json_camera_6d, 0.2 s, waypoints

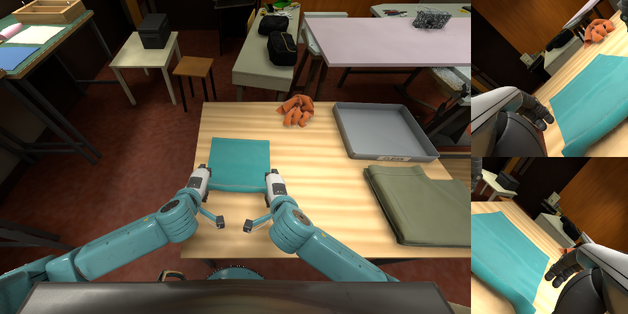R 106 108 592, 2 32 95, 6 -95 32, 60, tips 15 9 124, 21 84 125, 4 84 125. L -95 94 602, 1 33 95, -6 94 -32, 61, tips 15 -9 125, 21 -85 125, 4 -84 125. Base. Head 0 55. Camera 1353, 0 -57 -82
{"right": {"position": [0.106, 0.108, 0.592], "rotation": [-0.998, -0.056, 0.035, 0.064, -0.945, 0.320], "gripper": 0.060, "thumb": [0.015, 0.009, 0.124], "index": [0.021, 0.084, 0.125], "middle": [0.004, 0.084, 0.125]}, "left": {"position": [-0.095, 0.094, 0.602], "rotation": [0.998, 0.052, -0.033, -0.060, 0.944, -0.325], "gripper": 0.061, "thumb": [0.015, -0.009, 0.125], "index": [0.021, -0.085, 0.125], "middle": [0.004, -0.084, 0.125]}, "base": [0.000, 0.000, 0.000], "head": [0.000, 0.961]}

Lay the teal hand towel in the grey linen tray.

{"right": {"position": [0.114, 0.085, 0.582], "rotation": [-0.998, -0.053, 0.039, 0.065, -0.899, 0.432], "gripper": 0.060, "thumb": [0.015, 0.009, 0.125], "index": [0.021, 0.085, 0.125], "middle": [0.004, 0.085, 0.125]}, "left": {"position": [-0.098, 0.071, 0.592], "rotation": [0.998, 0.052, -0.033, -0.061, 0.897, -0.438], "gripper": 0.061, "thumb": [0.015, -0.008, 0.124], "index": [0.022, -0.084, 0.125], "middle": [0.004, -0.085, 0.125]}, "base": [0.000, 0.000, 0.000], "head": [-0.002, 0.960]}
